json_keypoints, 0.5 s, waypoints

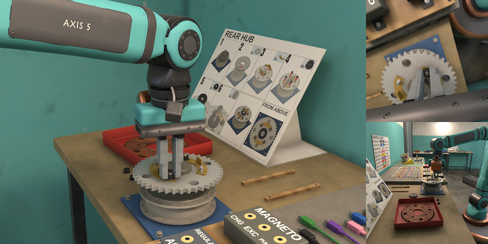R 499 140 104, 0 0 -100, -99 15 0, 13. Base. Camera 180 -513 438, 44 84 -32, 89 -46 0
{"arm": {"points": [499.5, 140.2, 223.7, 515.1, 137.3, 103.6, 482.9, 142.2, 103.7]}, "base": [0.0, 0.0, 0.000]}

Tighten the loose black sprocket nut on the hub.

{"arm": {"points": [498.7, 139.9, 223.6, 506.3, 146.3, 103.6, 491.5, 132.4, 103.6]}, "base": [-0.1, -0.1, 0.000]}
